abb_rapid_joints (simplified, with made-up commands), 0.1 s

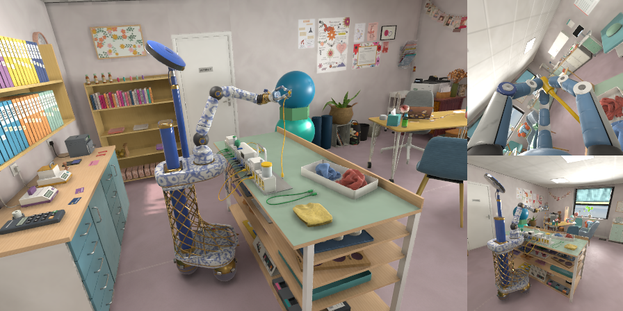R joints -5 20 -2 91 -112 71 -66, 640 -192 1422, 47 -85 22, 4 -23 -97, 14, tips 0 -13 145, 15 7 146, -14 6 146. Torso joints 584. Base. Camera -78 -1723 1660, 19 91 -36, 97 -24 -8
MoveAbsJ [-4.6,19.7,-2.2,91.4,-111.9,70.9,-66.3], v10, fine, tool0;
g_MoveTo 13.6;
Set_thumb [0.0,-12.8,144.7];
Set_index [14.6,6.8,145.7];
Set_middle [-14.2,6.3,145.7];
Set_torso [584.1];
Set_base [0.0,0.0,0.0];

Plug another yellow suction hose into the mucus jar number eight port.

MoveAbsJ [-4.8,18.2,-3.5,91.9,-117.9,70.1,-65.8], v200, fine, tool0;
g_MoveTo 0.0;
Set_thumb [0.0,-11.0,143.7];
Set_index [5.6,4.7,141.7];
Set_middle [-5.8,4.8,142.2];
